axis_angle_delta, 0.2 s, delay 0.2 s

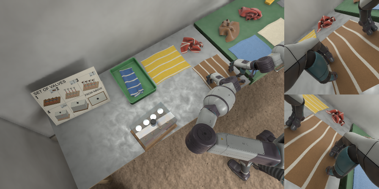R 653 -100 29, 0 0 -100, 100 0 0, 38, tips 21 29 153, 30 87 155, 6 87 155. L 673 94 28, 0 0 -100, -98 20 0, 37, tips 21 -29 153, 30 -86 155, 6 -87 154. Base. Camera 415 822 1268, 37 -20 -91, -58 -81 -6

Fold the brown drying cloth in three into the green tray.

right position: 0.0 0.1 -0.3; thumb: 0.0 0.0 0.0; index: 0.0 0.1 0.0; middle: 0.0 0.0 0.0
left position: 0.0 0.0 -0.4; rotation: -0.63 0.19 0.76 0.1; gripper: 3.8; thumb: 0.0 0.0 0.0; index: 0.0 0.0 0.0; middle: 0.0 0.0 0.0
base: 0.0 0.0 0.0
